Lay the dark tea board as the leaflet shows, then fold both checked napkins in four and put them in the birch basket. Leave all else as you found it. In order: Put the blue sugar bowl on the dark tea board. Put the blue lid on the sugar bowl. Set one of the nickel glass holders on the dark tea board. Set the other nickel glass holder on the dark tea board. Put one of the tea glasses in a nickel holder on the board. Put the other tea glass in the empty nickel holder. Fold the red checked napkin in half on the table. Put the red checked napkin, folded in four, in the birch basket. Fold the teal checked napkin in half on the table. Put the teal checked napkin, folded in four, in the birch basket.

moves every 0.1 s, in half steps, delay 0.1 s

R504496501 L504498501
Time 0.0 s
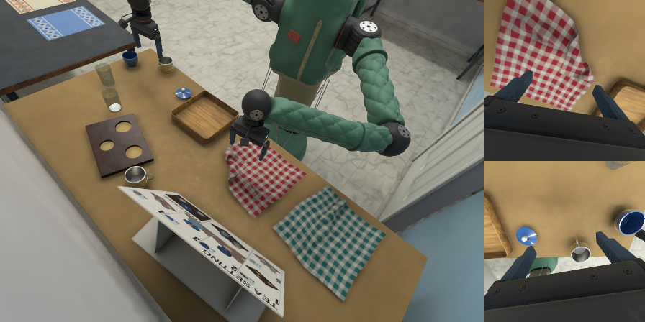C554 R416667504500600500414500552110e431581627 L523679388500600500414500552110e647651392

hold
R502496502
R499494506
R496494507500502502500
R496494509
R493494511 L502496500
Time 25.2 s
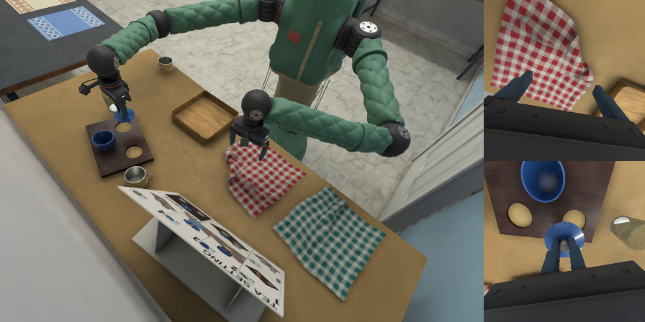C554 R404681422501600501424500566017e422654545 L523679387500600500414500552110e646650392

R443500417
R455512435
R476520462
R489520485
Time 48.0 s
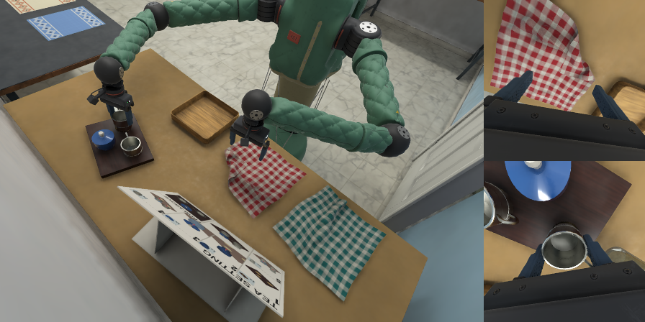C554 R400697429496599490407500537068e417653560 L523679388500600500414500552110e647651392

R502502498513500495500
R503502497512500494500
R503502497507500497500
R502500500
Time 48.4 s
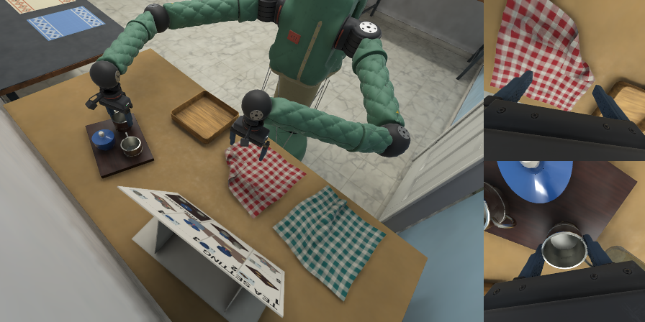C554 R400699428500600499407500537067e418653555 L523679387500600500414500552110e647651392

R502500500500500500500
hold
hold
R502486500
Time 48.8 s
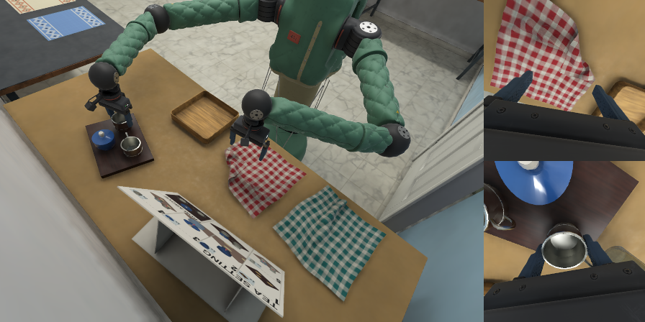C554 R399699428500600500407500537067e419653554 L523679388500600500414500552110e646651392

R502474500
R502466500
R504468501
R504478501
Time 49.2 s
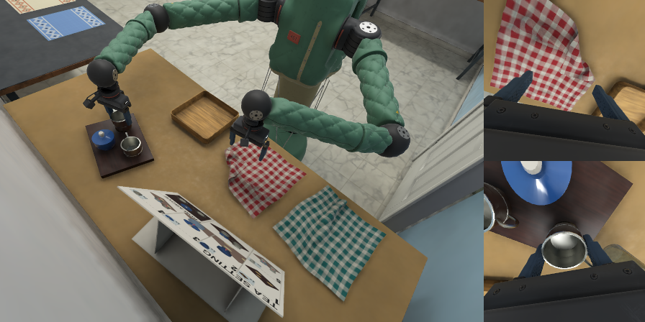C554 R399695428500600500407500537067e418652554 L523679388500600500414500552110e646651392

hold
hold
hold
R502504500493500503500
